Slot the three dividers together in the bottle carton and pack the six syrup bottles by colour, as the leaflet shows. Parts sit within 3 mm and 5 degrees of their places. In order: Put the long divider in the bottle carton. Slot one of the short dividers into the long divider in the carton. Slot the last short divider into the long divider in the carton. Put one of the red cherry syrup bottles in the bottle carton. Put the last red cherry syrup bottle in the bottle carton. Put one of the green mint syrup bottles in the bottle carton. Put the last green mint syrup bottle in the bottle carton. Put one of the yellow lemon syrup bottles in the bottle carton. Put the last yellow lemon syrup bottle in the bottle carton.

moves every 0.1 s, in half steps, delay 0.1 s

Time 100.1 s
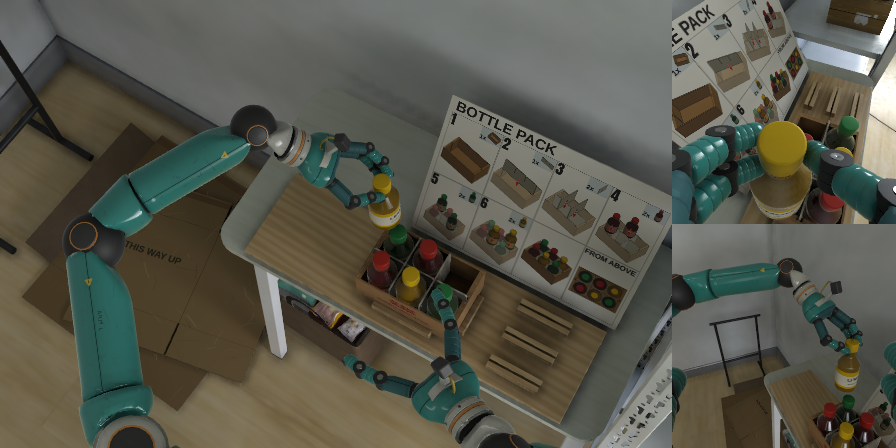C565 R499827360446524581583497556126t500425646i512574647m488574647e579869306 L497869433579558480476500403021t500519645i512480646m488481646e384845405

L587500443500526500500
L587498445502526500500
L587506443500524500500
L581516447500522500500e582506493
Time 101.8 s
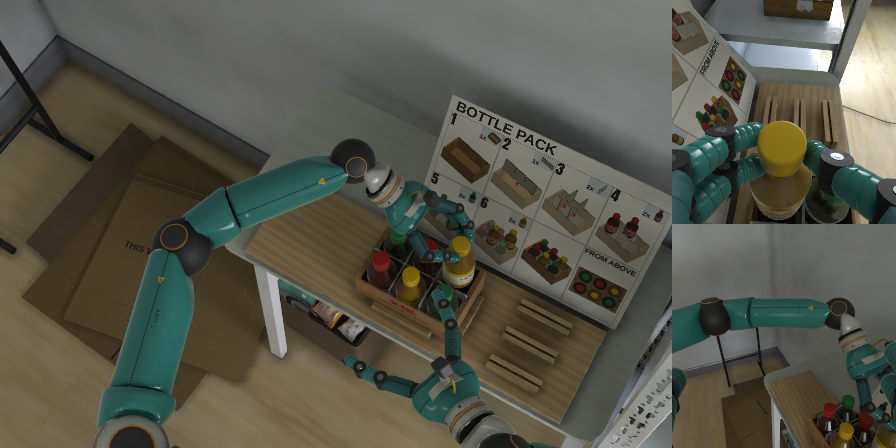C565 R499827359446524581583497556126t500425646i512574647m488574647e580869306 L525888413570558459449500414021t500519645i512480646m488481646e416856406

L498538502
L500548502
L500556500
L500550500
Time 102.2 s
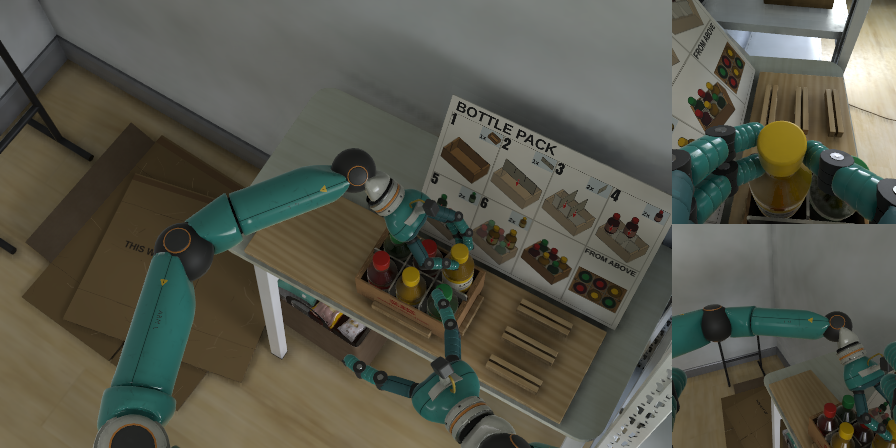C565 R499827359446524581583497556126t500425646i512574647m488574647e579869306 L525897414570558459449500414021t500519645i512480646m488481646e416861406

L500536500e504512500
L500526500
L498522500
L498514502
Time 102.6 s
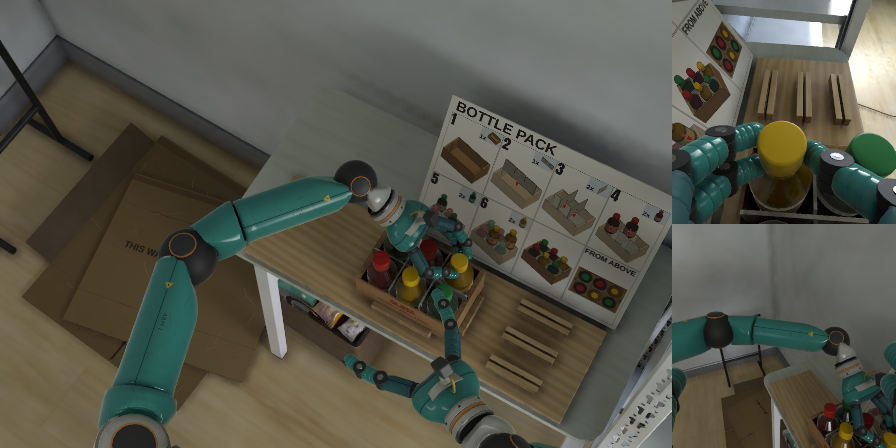C565 R499827359446524581583497556126t500425646i512574647m488574647e579869306 L525906413570558459449500414021t500519645i512480646m488481646e416865406

hold
L500500500502500502500
hold
L500500500500500500500
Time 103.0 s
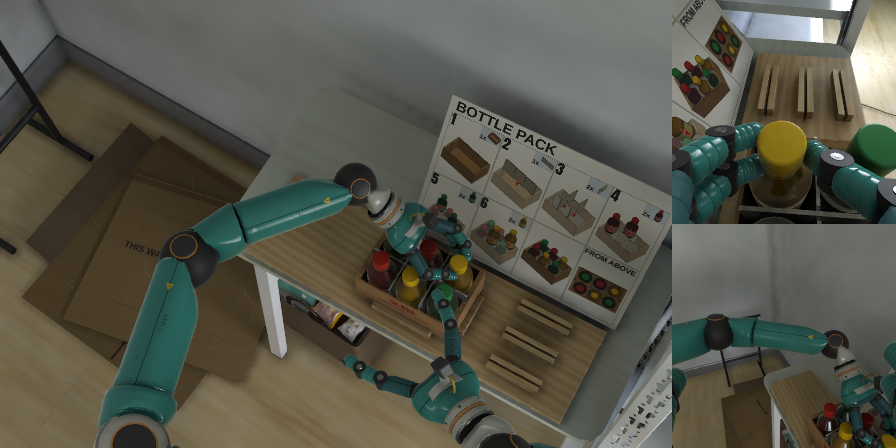C565 R499827359446524581583497556126t500425646i512574647m488574647e580869306 L525908413570559459449500414021t500519645i512480646m488481646e416866406

Lt500485494i500514496m500512496
L500502500t500495498i500505499m500504499
L500506500t500501500i500499500m500499500
Lt500502500i500498500m500498500
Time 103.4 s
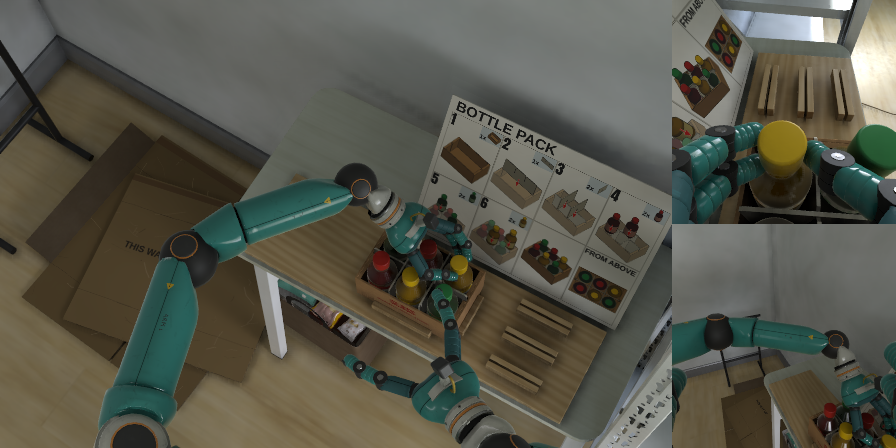C565 R499827359446524581583497556126t500425646i512574647m488574647e580869306 L525908413570559459449500414023t500520645i512480647m488481646e417866406

L500504500t500503500i500497500m500497500
L500486498t500504500i500496500m500496500
L498462498t500508500i500493500m500493500
L492434500m500493500
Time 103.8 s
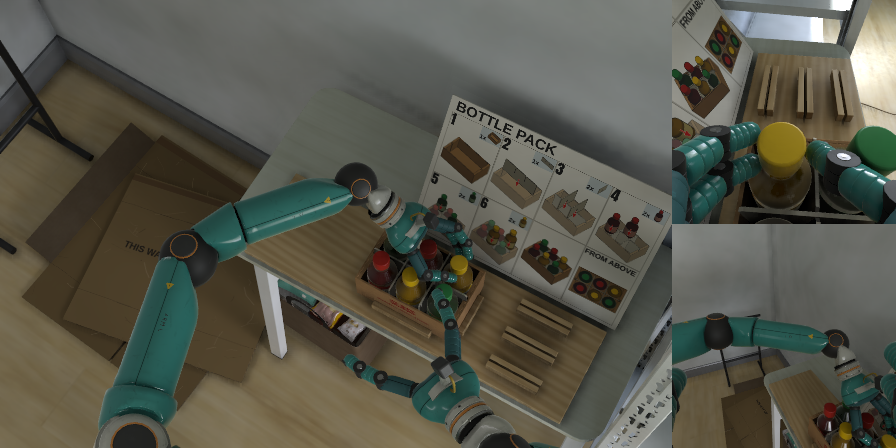C565 R499827360446524581583497556126t500425646i512574647m488574647e580869306 L525906413570559459449500414031t500524645i512476647m488477646e416866406

L480422502
L452428501
L424442505
L412456505
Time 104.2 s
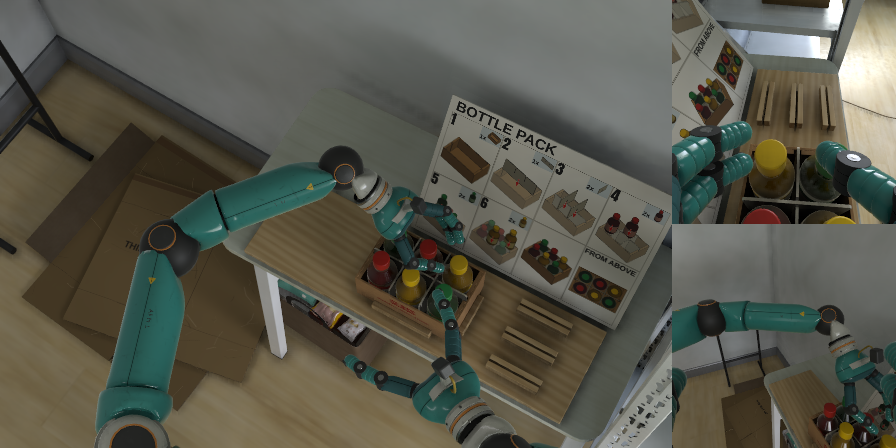C565 R499827359446524581583497556126t500425646i512574647m488574647e580869306 L518891414570559459449501414042t500530645i512471647m488471646e410858407

L416466505e422476499
L436476503
L458484501
L480492500
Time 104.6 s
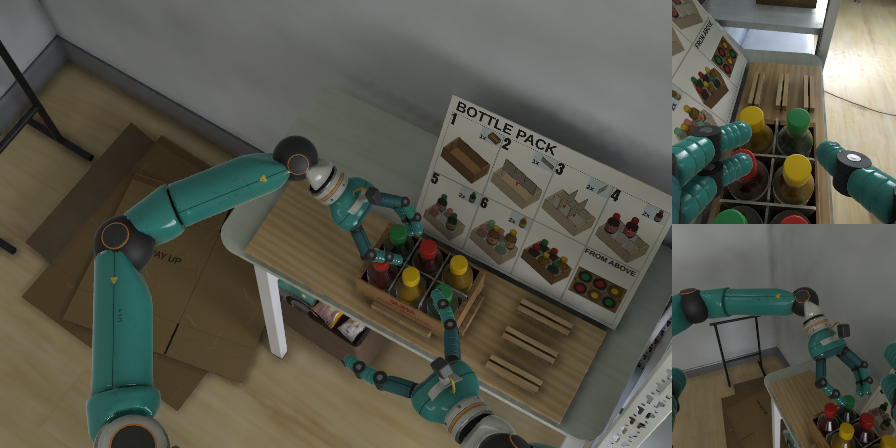C565 R499827359446524581583497556126t500425646i512574647m488574647e579869306 L502884415570559459449501414042t500530645i512471647m488471646e394853407

hold
L500500500
hold
hold
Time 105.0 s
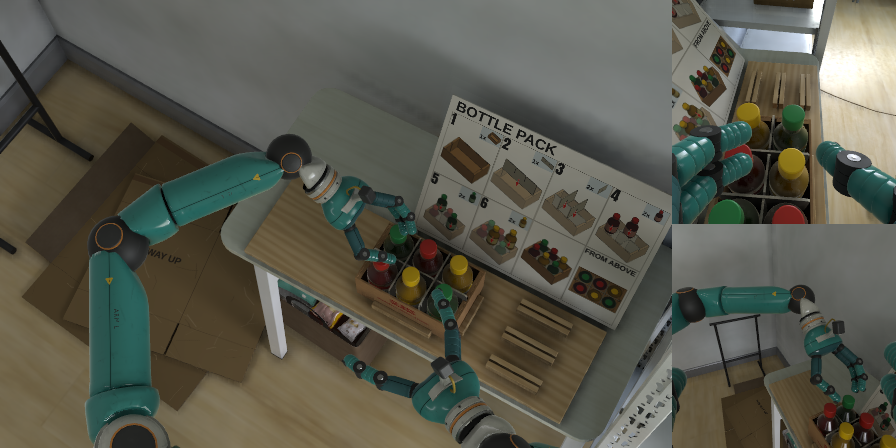C565 R499827359446524581583497556126t500425646i512574647m488574647e580869306 L500884415570559459449500414042t500530645i512471647m488471646e391853407

hold
hold
hold
hold
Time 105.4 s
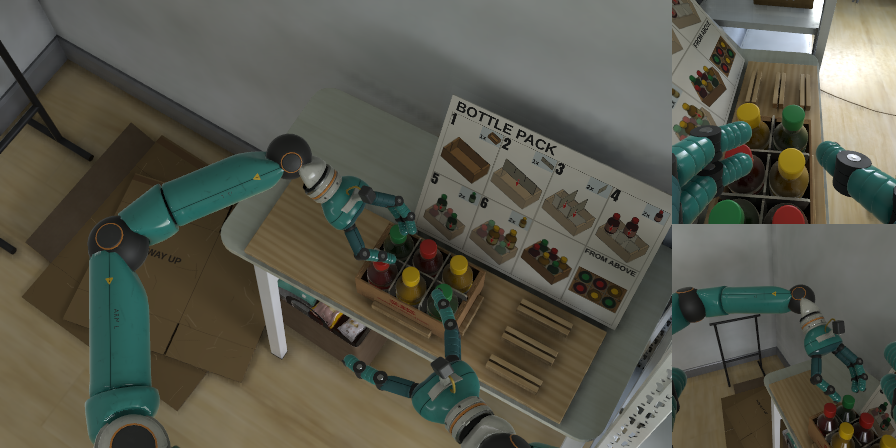C565 R499827359446524581583497556126t500425646i512574647m488574647e580869306 L500884415570559459449500414042t500530645i512471647m488471646e392853407

done
